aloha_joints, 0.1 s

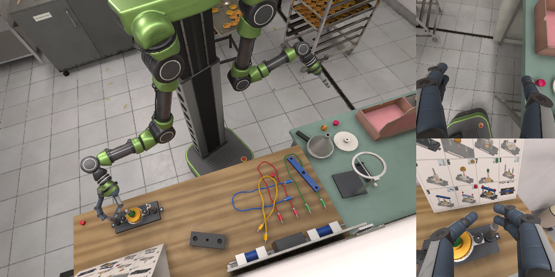R joints 94 11 91 64 -106 19, 240 -732 1015, 69 -53 -49, -54 -83 15, 27, tips 0 -23 145, 12 22 147, -12 21 147. L joints 72 -17 125 41 -77 79, 266 575 974, 17 54 -82, 95 -30 0, 126, tips 0 75 145, 12 -74 147, -12 -74 147. Torso joints 717. Base. Camera 740 -430 2047, -45 22 -87, 59 80 -10
[1.263, -0.296, 2.177, 0.721, -1.342, 1.375, 1.00, 0.000, 0.075, 0.145, 0.012, -0.074, 0.147, -0.012, -0.074, 0.147, 1.640, 0.200, 1.583, 1.115, -1.857, 0.331, 0.22, 0.000, -0.023, 0.145, 0.012, 0.022, 0.147, -0.012, 0.021, 0.147, 0.717, 0.000, 0.000, 0.000]

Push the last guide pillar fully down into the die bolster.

[1.259, -0.298, 2.184, 0.718, -1.342, 1.380, 1.00, 0.000, 0.075, 0.145, 0.012, -0.074, 0.147, -0.012, -0.074, 0.147, 1.635, 0.199, 1.539, 1.112, -1.846, 0.324, 0.21, 0.000, -0.023, 0.145, 0.012, 0.022, 0.147, -0.012, 0.019, 0.148, 0.716, 0.000, 0.000, 0.000]
